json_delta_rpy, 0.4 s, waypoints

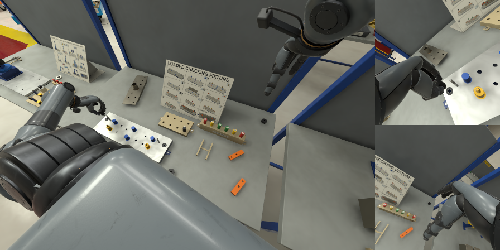R 505 13 487, 0 0 -100, 100 0 0, 96, tips 17 -13 122, 29 106 123, 6 107 125, -18 107 121. L 245 751 106, 1 -1 -100, -99 -14 0, 13, tips 17 -31 123, 25 -62 125, 6 -60 124, -13 -42 57. Base. Camera 108 40 728, 46 31 -83, 56 -83 0

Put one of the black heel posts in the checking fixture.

{"right": {"position": {"x": 0.4, "y": -0.7, "z": -0.2}}, "left": {"position": {"x": -1.8, "y": 2.5, "z": -24.3}, "rotation": {"roll": 0.6, "pitch": 0.2, "yaw": 0.2}, "grip": 0.00, "thumb": {"thumb_x": 2.2, "thumb_y": -14.6, "thumb_z": -4.0}, "index": {"index_x": -1.0, "index_y": 8.7, "index_z": -2.3}, "middle": {"middle_x": 0.0, "middle_y": 6.8, "middle_z": -3.0}, "ring": {"ring_x": 0.2, "ring_y": 0.8, "ring_z": 0.8}}}
